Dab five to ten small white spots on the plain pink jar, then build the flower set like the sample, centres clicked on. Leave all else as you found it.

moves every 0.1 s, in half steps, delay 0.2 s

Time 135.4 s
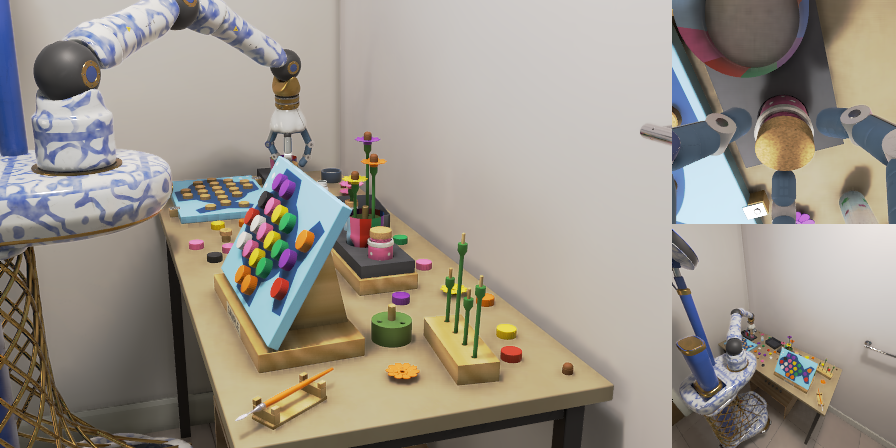C517 R474611737502599516587506450049t500468646i528517647m472516647e419513678

Re494496503
R500500500
Rt500502500i498498500m503498500
Rt500505500i496497500m505497500
Ri496497500
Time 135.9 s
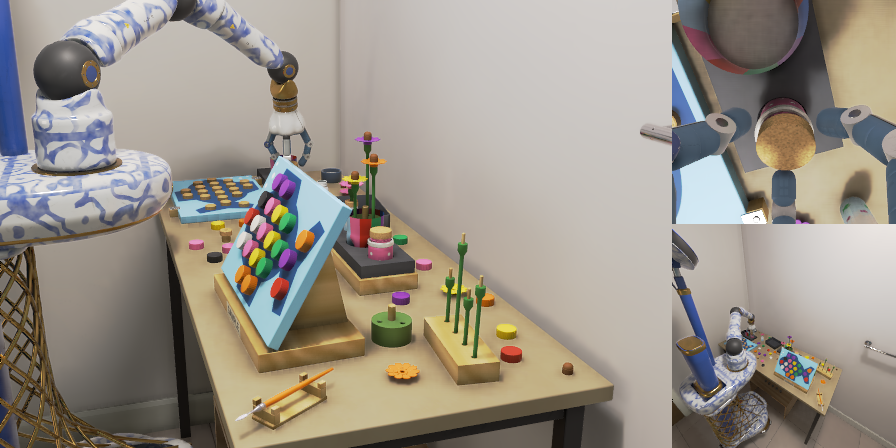C517 R474611737504598521587507451049t500468646i528516647m472516647e418509677

Rt500505500i496498500m505497500
Rt500504500i496498500m505497500
Rt500504500i496498500m505497500
Rt500505500i499500500m501500500
Rt500504498i493496497m507496497
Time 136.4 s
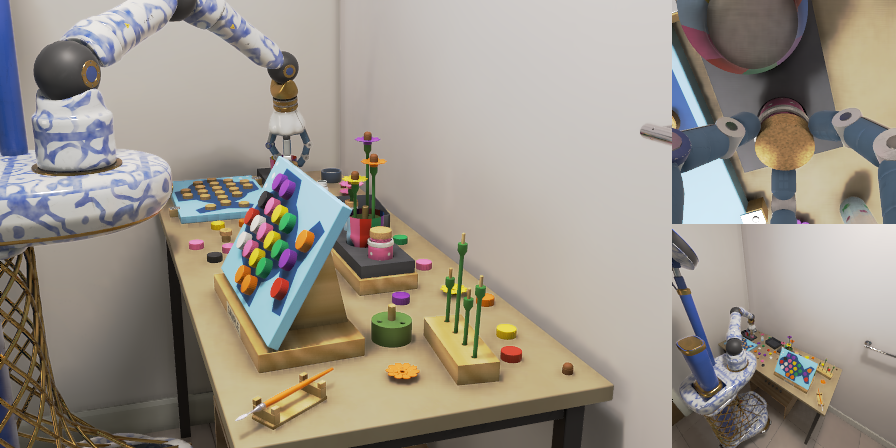C517 R474611737504598521587507451037t500474647i523513647m478513647e418509677

Rt500509496i486492494m514492493
Rt500513494i481489491m520488490
Rm519489490
Rm518490491
hold
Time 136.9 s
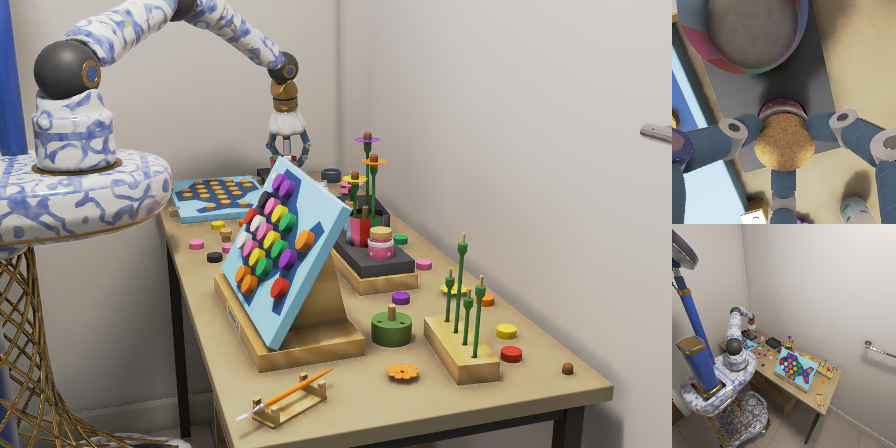C517 R474611737504598521587507451033t500476646i522512646m479512646e418509677

hold
R500494500494500503500
R502490502486500504500
R502494502480500503500
R500498502476500503500
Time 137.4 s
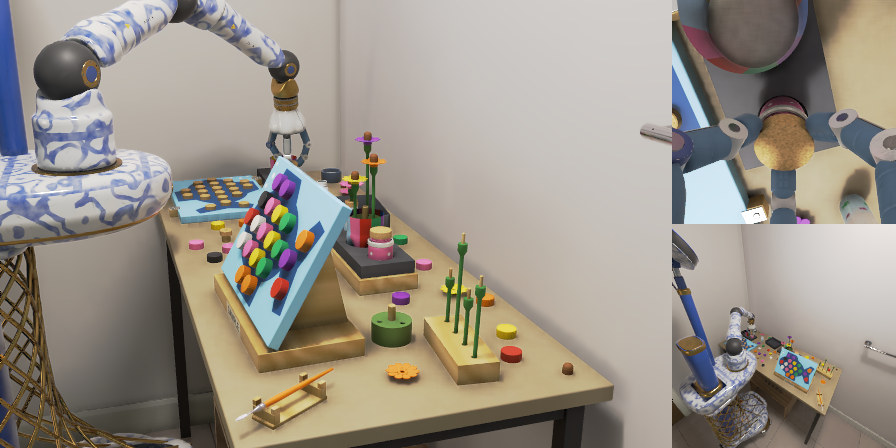C517 R474610737503598518587507451033t500476646i522512646m479512646e418510677

R500498502476500503500
R502502500480500503500
R500508498490500501500
R500514498
hold
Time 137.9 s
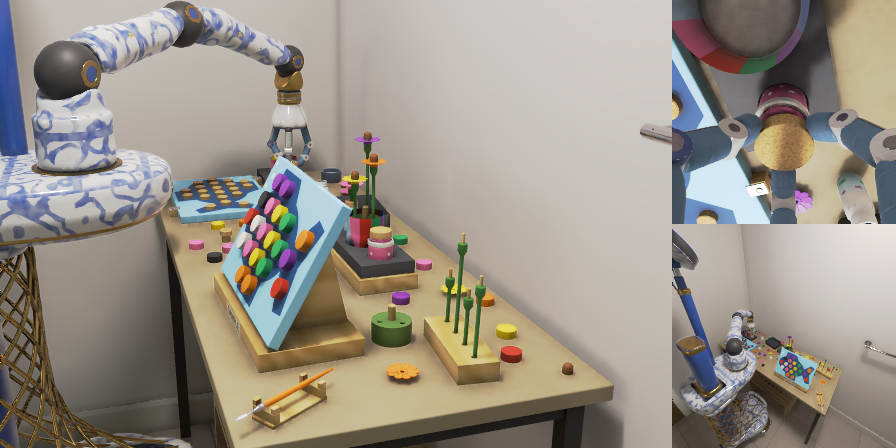C517 R474610736500600499587499450033t500476646i522512646m479512646e421523680

hold
hold
R500502500t500510496i487493494m514493494
Rt500503499i495498499m505497499
R500500500t500499500i501500500m499500500
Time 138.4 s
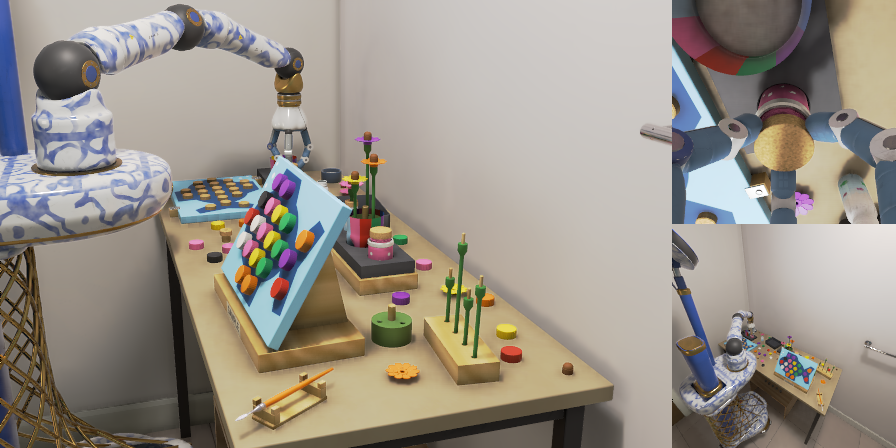C517 R474611736500600499587499450033t500476646i522512646m479512646e421524680

Rt500499500i501501500m499501500
Rt500498500i501501500m499501500
Rt500498500i502501500m498501500
Rt500496500i503502500m497502500
Rt500497500i503502500
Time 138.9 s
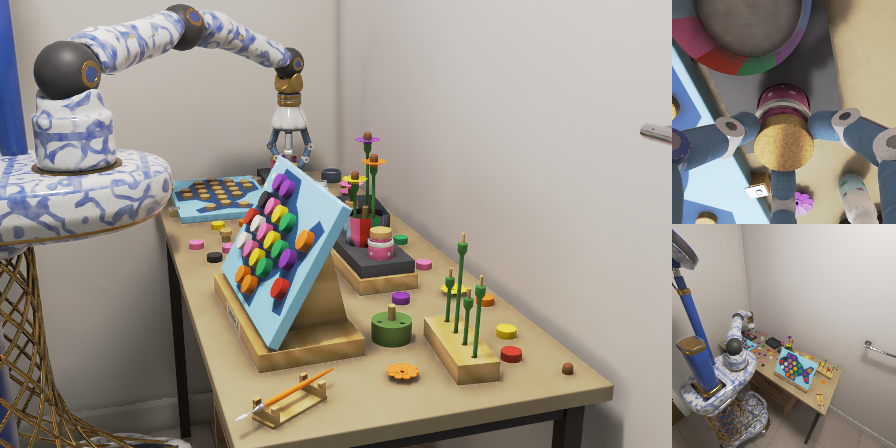C517 R474611736500600499587499450038t500473646i524513647m477513647e421524680

Rm497502500
hold
hold
Rt500499500
hold
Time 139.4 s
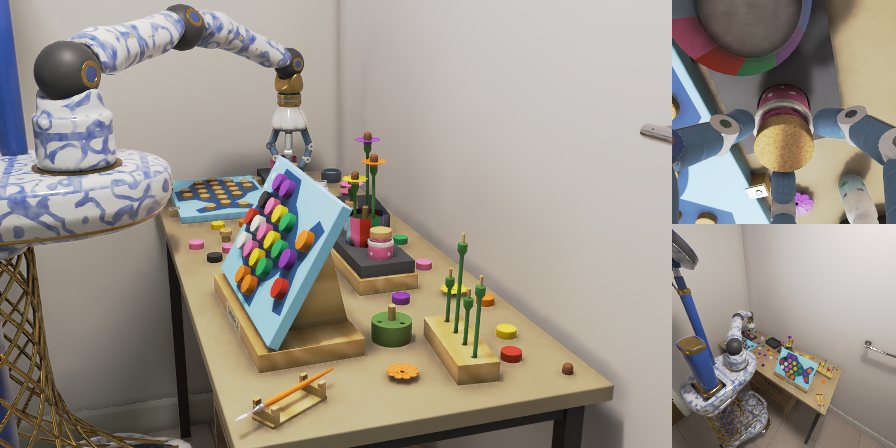C517 R474611736500600499587499450045t500470646i527515647m473515647e421524680

R500500500
hold
R500496500
R500482500
R500470498
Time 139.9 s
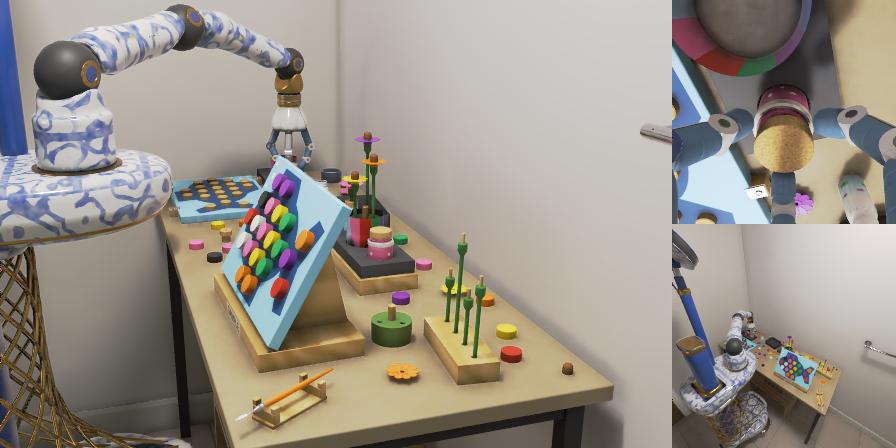C517 R474611736500600499587499450046t500469646i527515647m473515647e421524680

R498476498
hold
R500500500
Rt500502500i497499500m503499500
Rt500505500i495498500m505497500
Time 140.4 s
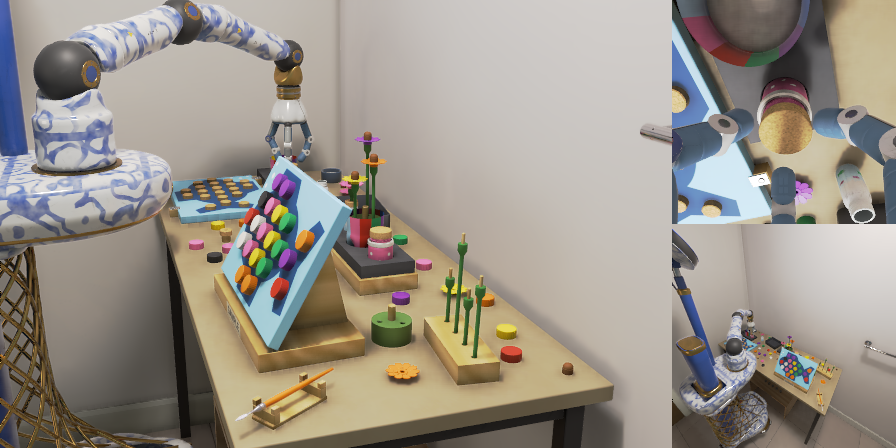C517 R474607736500600499587499450046t500469646i527515647m473515647e420521680

hold
Rt500505500i496497500m505497500
Rt500504500i496497500m505497500
Rt500504500i496497500m505497500
Rt500504500i495498500m505497500
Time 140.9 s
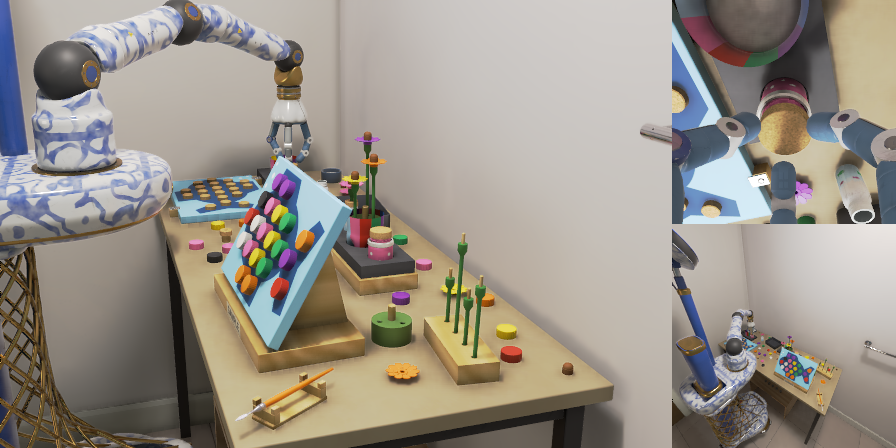C517 R474607736500600499587499450033t500475646i521512647m479512647e420521680

Rt500504500i495498500m505497500
Rt500504500i495498500m505497500
Rt500504500i495497500m505497500
Rt500505500i495497500m506497499
Rt500505500i495497499m506497499
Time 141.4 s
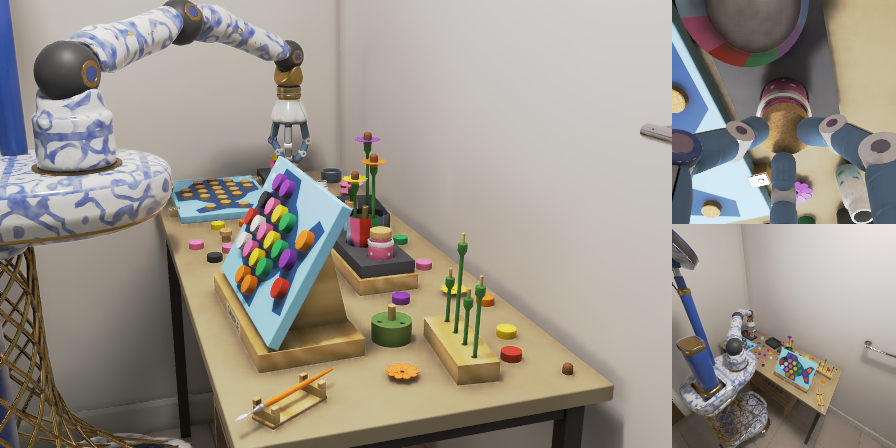C517 R474607736500600499587499450019t500481646i515509647m486508647e420521680

Rt500505500i495497499m505497499
Rt500505500i496497500m504498500
Rt500505500i496497500m504498500
Rt500505500i496498500m504498500
Rt500505500i496497500m504498500
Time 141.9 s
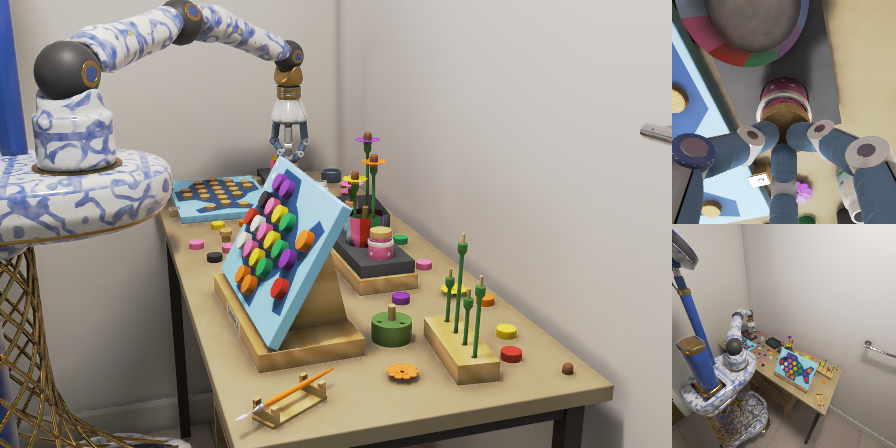C517 R474607736500600499587499450005t500488646i509505647m492504646e420521680

Rt500505500i496498500
R500500500t500501500i497499499m503499499
R500508500t500505497i493496496m507496496
R500516500t500505497
R500522500
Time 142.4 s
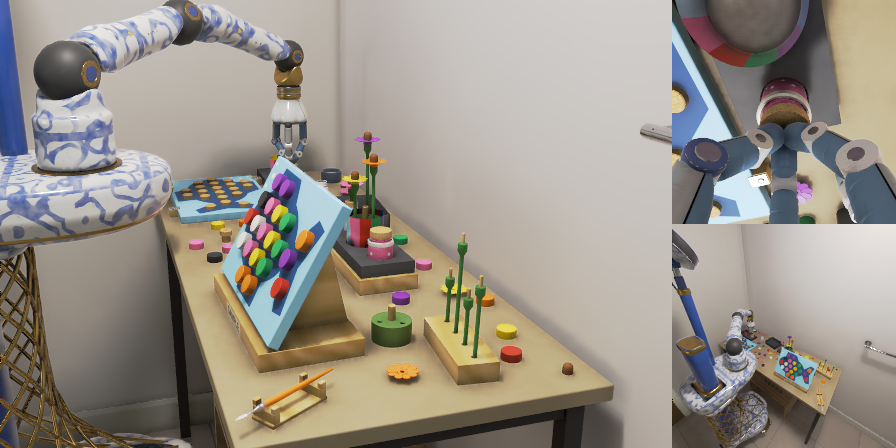C517 R474607736500600499587499450000t500491648i507504648m494504648e420521680

R500526500t500514493i482491489m518490489
R500530500t500523486i472485478m528484477
R500530498t500527482i467482471m533482470
R500532498i468482471
Rm532482471
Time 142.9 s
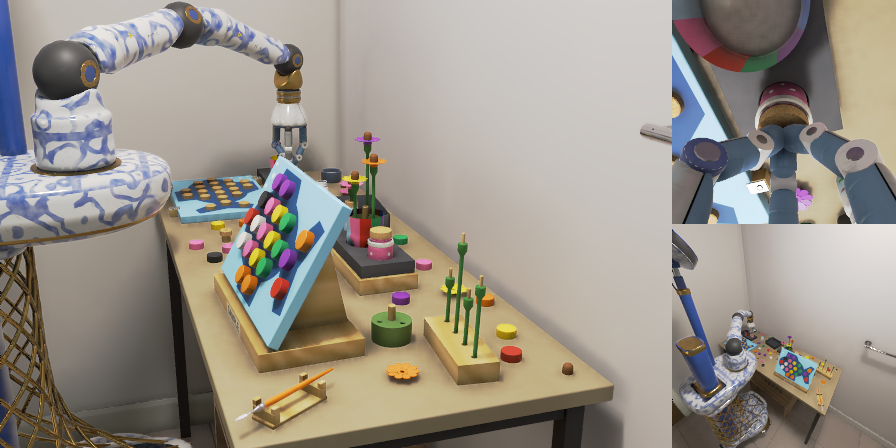C517 R474609737501600500587499450000t500493646i505503646m495502646e421523680

hold
hold
hold
R500520498
R500510498
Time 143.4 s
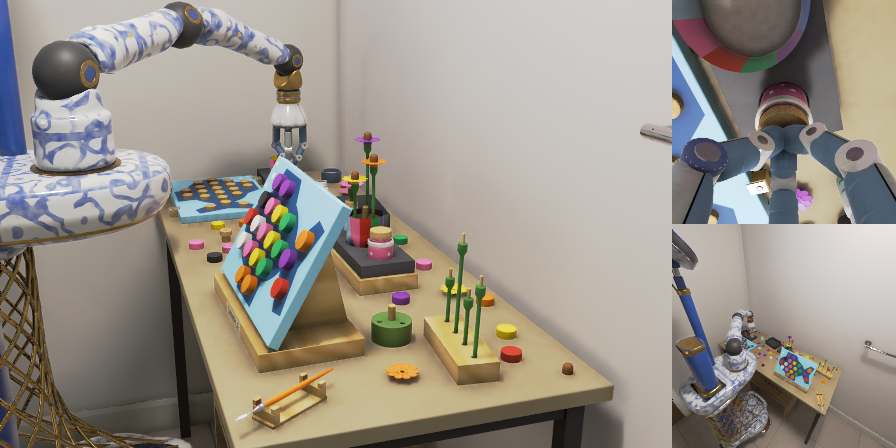C517 R474609737501600500587499450000t500494646i505502646m495502646e421523680

R500498498
R500488498
R500478500
R500476500t500525483i469483473m531482472
R500486500t500516489i478488482m522487482
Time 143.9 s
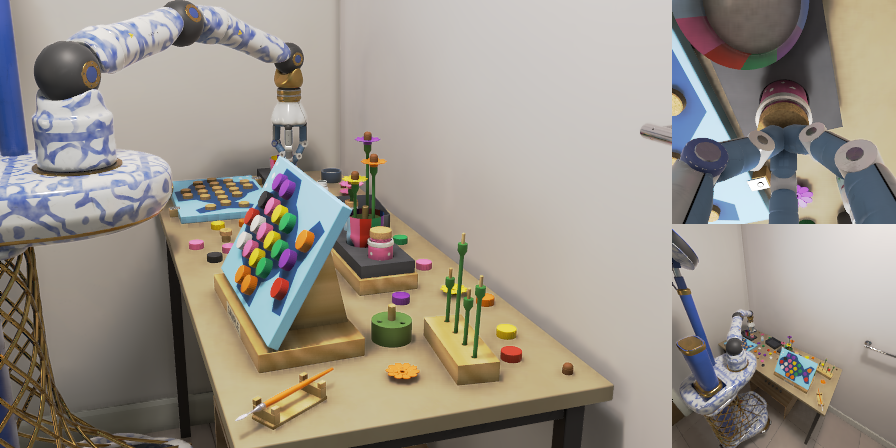C517 R474608736500600499587499450000t500494646i505502646m495503646e421522680

Rt500498497i498499495m502499495
Rt500485500i513508500m487508500
Rt500485501i514509501m485509501
Rm487508502
hold
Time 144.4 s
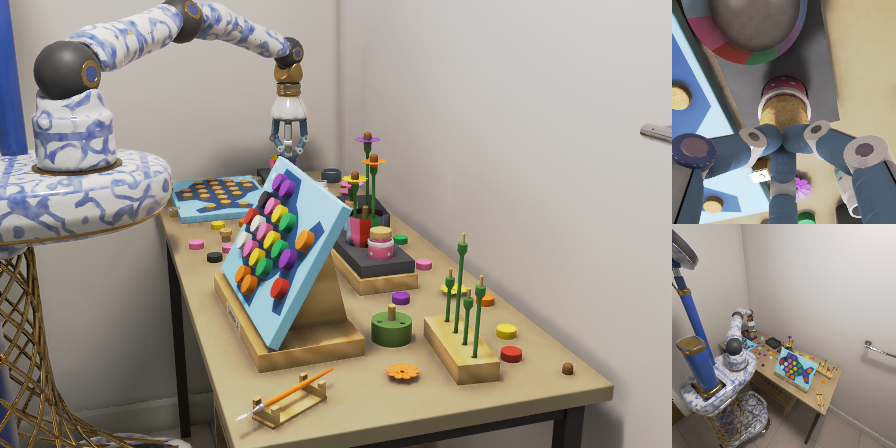C517 R474605736500600499587499450008t500486645i510505645m491505645e420520680

Rt500498500
Rm499501500
hold
hold
R500474498i499500500m501500500
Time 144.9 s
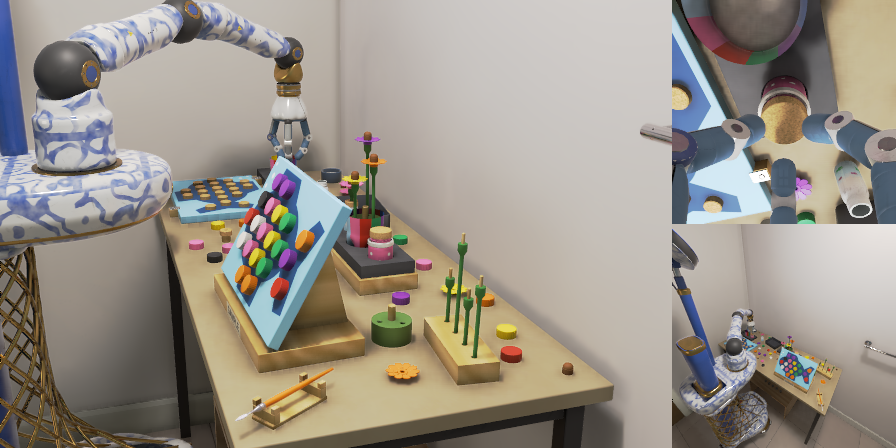C517 R474605736500600499587499450030t500477646i520511647m480511647e420520680

R502444498t500504499i494497498m505497498
R501416496t500501500i499500500m501499500
R501398496t500504499i494497498m505497498
R501390490t500499501i502501501m499501501
R504390485
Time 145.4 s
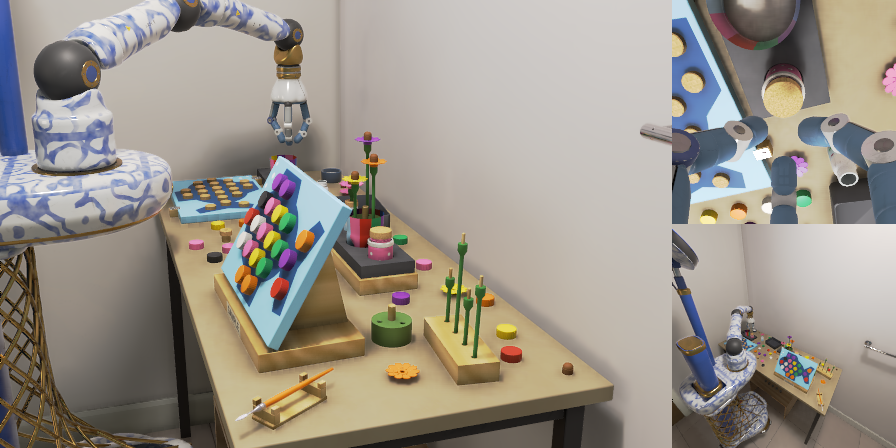C517 R474588736500600499587499450024t500479646i517510646m483510646e419511677

R507394477e496460484
R507398465i502501500
R511412446m499500500
R518428427
R522458408
